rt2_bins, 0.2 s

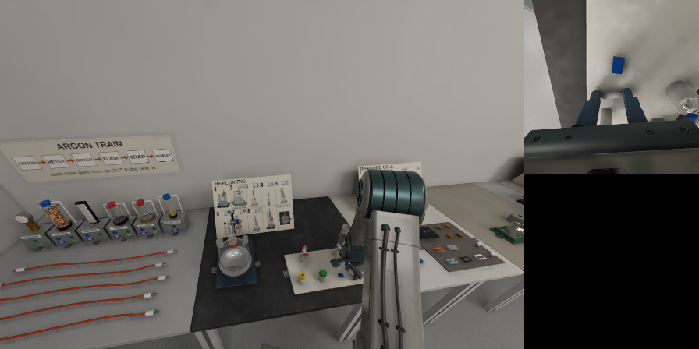R 505 -82 18, 12 -17 -98, 81 59 -1, 34. Base. Camera 10 174 763, 82 23 -53, 27 -96 0

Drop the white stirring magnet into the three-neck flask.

0 128 135 139 128 128 128 200 128 128 128
